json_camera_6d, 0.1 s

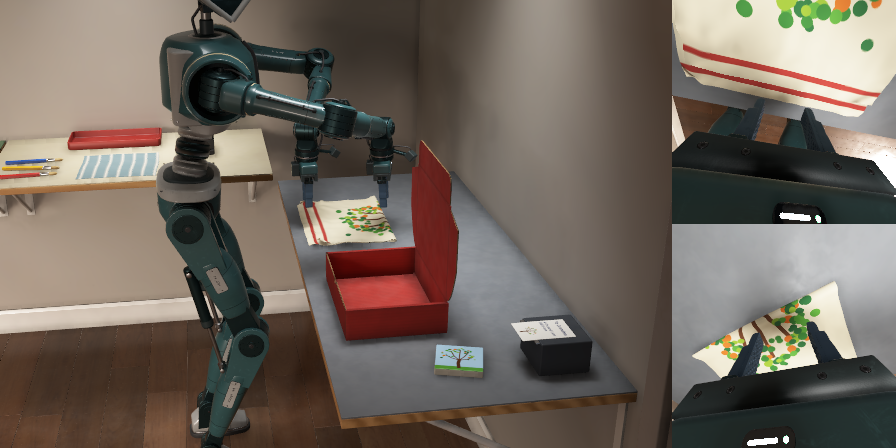R 137 -73 2572, 6 92 39, -11 39 -91, 62. L -82 -71 2612, 0 93 38, 15 37 -92, 52. Base. Camera 996, -1 -93 -38
{"right": {"position": [0.137, -0.073, 2.572], "rotation": [0.992, -0.013, -0.123, -0.108, 0.393, -0.913], "gripper": 0.062}, "left": {"position": [-0.082, -0.071, 2.612], "rotation": [0.989, -0.058, 0.136, 0.148, 0.372, -0.916], "gripper": 0.052}, "base": [0.000, 0.000, 0.000]}

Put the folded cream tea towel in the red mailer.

{"right": {"position": [0.145, -0.081, 2.615], "rotation": [0.996, -0.087, 0.016, 0.049, 0.388, -0.921], "gripper": 0.062}, "left": {"position": [-0.081, -0.071, 2.612], "rotation": [0.988, -0.061, 0.140, 0.153, 0.368, -0.917], "gripper": 0.052}, "base": [0.000, 0.000, 0.000]}
